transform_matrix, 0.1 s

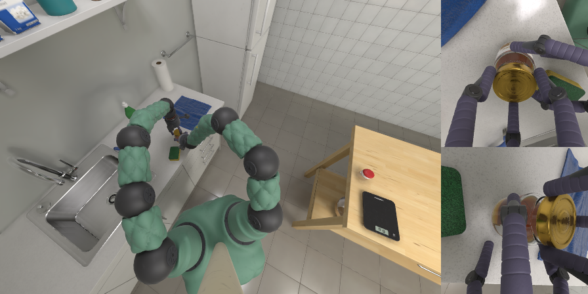R 654 45 45, 67 24 -70, 66 24 71, 74. L 680 54 98, 0 0 -100, -82 -58 0, 55. Camera 40 -22 914, 46 -17 -87, -34 -94 0
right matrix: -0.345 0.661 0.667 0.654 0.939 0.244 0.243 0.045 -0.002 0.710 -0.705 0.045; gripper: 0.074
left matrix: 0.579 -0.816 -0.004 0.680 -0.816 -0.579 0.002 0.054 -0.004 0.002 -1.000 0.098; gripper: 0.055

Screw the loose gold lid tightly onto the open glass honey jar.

right matrix: -0.344 0.661 0.666 0.654 0.939 0.244 0.242 0.045 -0.003 0.709 -0.705 0.045; gripper: 0.058
left matrix: 0.404 -0.915 -0.005 0.679 -0.915 -0.404 0.003 0.055 -0.004 0.003 -1.000 0.097; gripper: 0.039
